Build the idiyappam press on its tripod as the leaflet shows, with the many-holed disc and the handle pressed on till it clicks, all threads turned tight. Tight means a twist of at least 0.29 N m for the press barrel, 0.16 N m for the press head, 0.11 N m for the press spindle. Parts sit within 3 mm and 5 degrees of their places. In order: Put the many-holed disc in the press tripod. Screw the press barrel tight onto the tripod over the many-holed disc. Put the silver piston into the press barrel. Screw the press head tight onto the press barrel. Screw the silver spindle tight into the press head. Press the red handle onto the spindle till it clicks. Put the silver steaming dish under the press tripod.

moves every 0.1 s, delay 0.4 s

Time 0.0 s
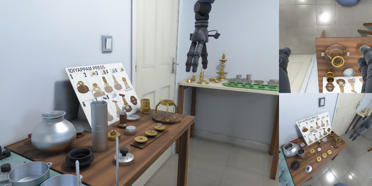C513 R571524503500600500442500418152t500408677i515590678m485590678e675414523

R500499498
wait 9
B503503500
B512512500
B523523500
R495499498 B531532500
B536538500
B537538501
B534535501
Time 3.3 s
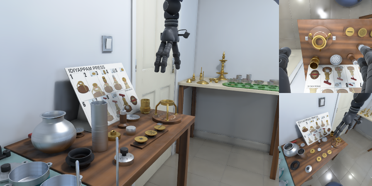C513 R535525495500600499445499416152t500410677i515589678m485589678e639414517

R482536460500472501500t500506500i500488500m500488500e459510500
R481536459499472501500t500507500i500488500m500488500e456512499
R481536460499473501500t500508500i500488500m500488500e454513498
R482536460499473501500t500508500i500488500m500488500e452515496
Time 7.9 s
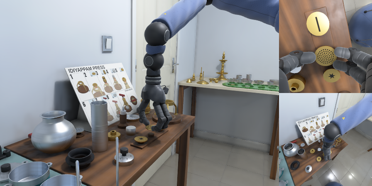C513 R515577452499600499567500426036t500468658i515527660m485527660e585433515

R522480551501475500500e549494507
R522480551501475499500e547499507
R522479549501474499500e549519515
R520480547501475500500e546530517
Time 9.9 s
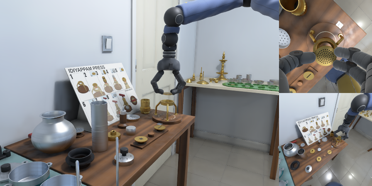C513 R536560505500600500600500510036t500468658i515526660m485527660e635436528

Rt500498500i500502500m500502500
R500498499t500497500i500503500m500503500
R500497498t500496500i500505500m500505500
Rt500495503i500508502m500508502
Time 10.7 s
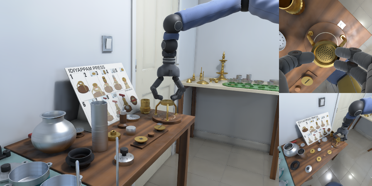C513 R536566505500600500600500509043t500465659i515530660m485531661e634441530

R500482499
R500476499
R500478498
hold
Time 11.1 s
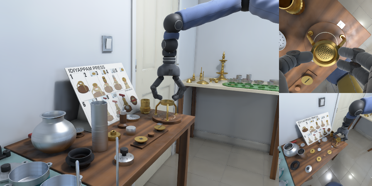C513 R536565505500600500600500509051t500462661i515535662m485536662e634440530

R500497499
hold
hold
R500498498t500498502i500503502m500502502
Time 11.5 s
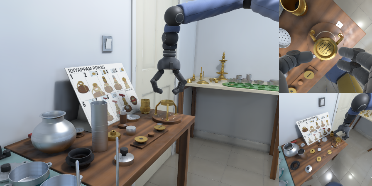C513 R536557505500600500600500509051t500463661i515536662m485536662e636437529

Rt500488510i500514511m500514511
Rt500467517i500534516m500534516
Rt500456514i500543513m500543513
Rt500461505i500537505m500537505
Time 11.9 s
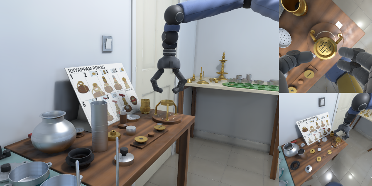C513 R536556505500600500600500509051t500463661i515536662m485536662e636437529

Rt500477499
Rt500490498i500509499m500509499
hold
hold
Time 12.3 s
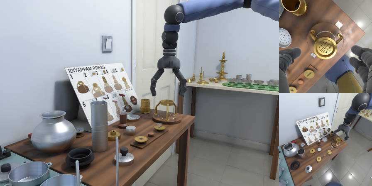C513 R536556505500600500600500509130t500424679i515576679m485576679e636437529

R497498502500497500500t500509500i500492500m500492500
R493498506500493500500t500512500i500488500m500488500
R488499510500489500500t500511499i500489499m500489499e490497499
R484499515500485500500t500509499i500490499m500490499
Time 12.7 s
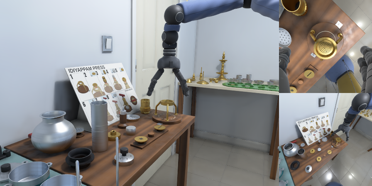C513 R536556505500600500600500509152t500408677i515590678m485590678e636437529

R480500519500484500500t500507500i500489500m500489500
R478501523501484500500t500506500i500488500m500488500
R476501524501484501500t500506500i500488500m500488500
R475501524500484501500t500507500i500489500m500488500e478499498
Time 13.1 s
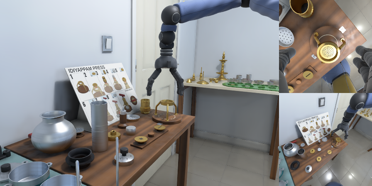C513 R532556509500600499598500522134t500421677i515578678m485578678e634436528

R475501524500484501500t500508500i500488500m500488500
R476501524501484501500t500508500i500488500m500488500e477507500
R479502521501484500500t500509500i500488500m500488500e481515503
R483501517501484500500t500509500i500488500m500488500e483512502
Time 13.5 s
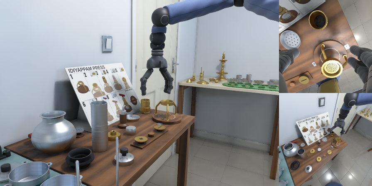C513 R520557520500600499588500548109t500430677i515562678m485561678e622435527

R488501511501487501500t500509500i500495500m500495500
R492500506501492501500t500509500i500495500m500495500
R497500503t500510500i500496500m500497500
R500499500501499500500t500506500i500499500m500499500
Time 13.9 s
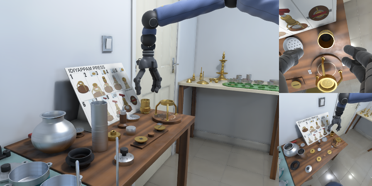C513 R511559529501600499575500566087t500439677i515549678m485549678e615437526

Ri500496500m500496500
R500498498t500503500i500499500m500499500
Rt500505500
Rt500502500i500498500m500498500
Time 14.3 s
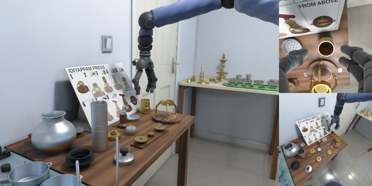C513 R508559532500600499568500574070t500451677i515543678m485543678e612438526

R501509498t500503500i500500499m500501500
R502527497i500501500m500501500
R502535496i500501500m500501500e498532511
R500528497e500532511
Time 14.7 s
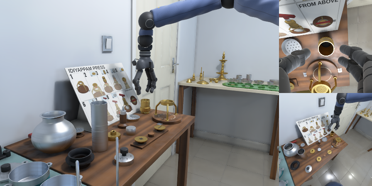C513 R508559532500600500567500574064t500455677i515541678m485541678e611438526

R500517499t500505500i500495500m500495500
R500509498
R500505497t500505500i500495500m500495500
R500502498t500505500i500495500m500495500
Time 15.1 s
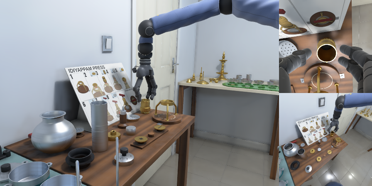C513 R508571531500600500567500574063t500457677i515542678m485542678e610445528

R500500499t500505500i500495500m500495500
Rt500506500i500495500m500495500
Rt500506500i500495500m500499500
Rt500506500i500499500
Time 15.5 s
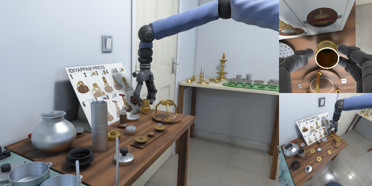C513 R508575531500600500567500574053t500462677i515537678m485537678e610450530

Rt500505499i500497499m500496499
R501492498500497500500t500514495i500489497m500487497
R502481498500492500500t500522491i500481494m500480494
R506465493500485501500t500524491i500480494m500479494
R515451484500478500500t500524491i500479494m500478494
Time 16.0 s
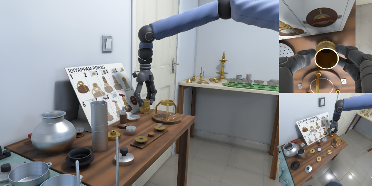C513 R508576531500600500567500574043t500468677i515532678m485534678e610450530

R525448474500475500500e527471493
R531452467500474500500e532473493
R536462461500474499500e534480495
R539475457500474499500e533488497
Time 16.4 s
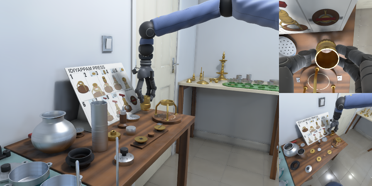C513 R509568530500600500558500582039t500470676i515531678m485533678e613446529

R535488461499477499500e528494498
R527497470499482499500
R517501481499488499500
R507501491
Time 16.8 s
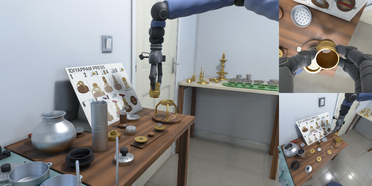C513 R523549517499600501522500598039t500470676i515531678m485532678e628434527

hold
R500498498499500499500
hold
hold
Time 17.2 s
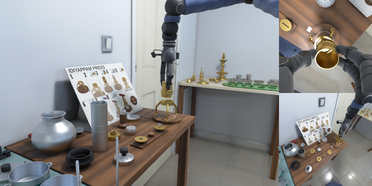C513 R535547505499600501494499600039t500470676i515531678m485532678e638433527

R500505496502500498500
R499511495503500497500
R499511495
R500507497
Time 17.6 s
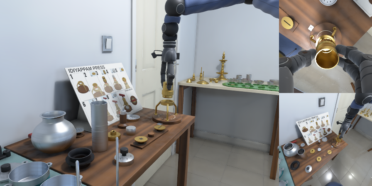C513 R536547504500600499493501600039t500470676i515531678m485532678e638433527

R501503499
R501501499501503500500
R500499498501520500500
R499500499500539500500e499507503
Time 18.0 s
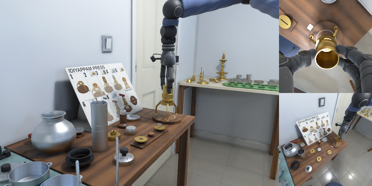C513 R535551503503600502493498600039t500470676i515531678m485532678e633433527

R499500499500547500500
R500499499500550500500e500509503
R500499500500550500500
R500500500500549500500e504510504
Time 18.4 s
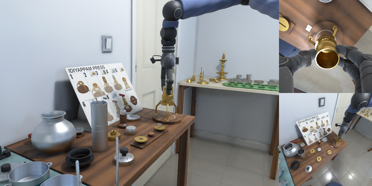C513 R535552504503600502506497600039t500470676i515531678m485533678e633434527

R501500499500549500500
R501499499500548500500
R501500499500548500500e506511504
R501500499500548500500
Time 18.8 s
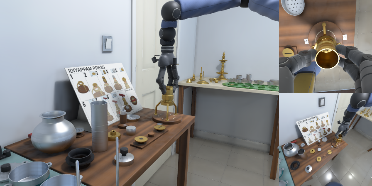C513 R535552504503600500571498571039t500470676i515531678m485533678e633437528

R502499499500548500500e507509503
R502500498500548499500
R502500498500548499500e507509503
R502499498500549500500
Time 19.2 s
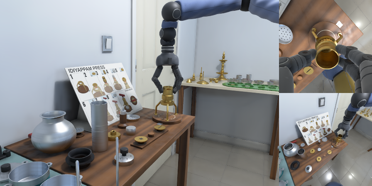C513 R535553505502600497600498505039t500470676i515531678m485533678e635441530

R502499498500548500500e509510503
R502500497500548500500
R502499497500547500500e506507502
R501499497500547500500
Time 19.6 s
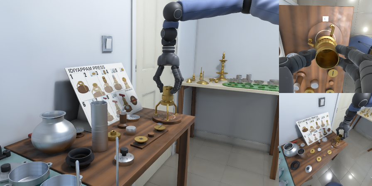C513 R536553505500600496578497438039t500470676i515531678m485532678e638444531

R501500497500546500500e504506502
R501499497499546500500
R501499496499545500500e502505501
R501499496500545500500e501505501
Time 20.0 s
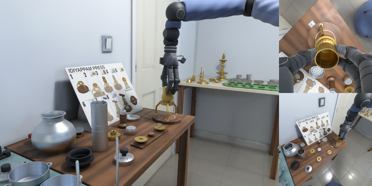C513 R536553505498600497518498402039t500470676i515530678m485532678e641447532

R500500496500546500500t500521493i500483495m500482494e500506502
R500500496500546500500t500509497i500493498m500492498e499505502
R500500496500544500500t500499500i500501500m500501500e497493498
R500500497499530499500t500498500i500502500m500502500e497488496
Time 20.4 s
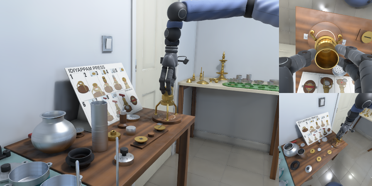C513 R537553505496600499450497413039t500469676i515530678m485532678e642448533

R500500498499495498500t500498500i500503500m500503500
R500500500499466498500t500497500i500504500m500504500e497496499
R499499501499455499500t500495500i500504500m500504500
R499498500500453499500m500502500
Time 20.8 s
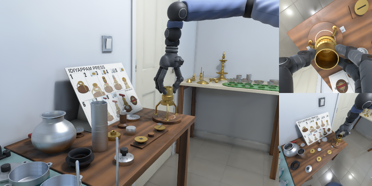C513 R537553504497600502407498464041t500468676i515531678m485532678e640447532

R499498499500452499500i500502500e498496499
R499498499500452500500
R499498499501452500500e500496499
R500499499501452500500
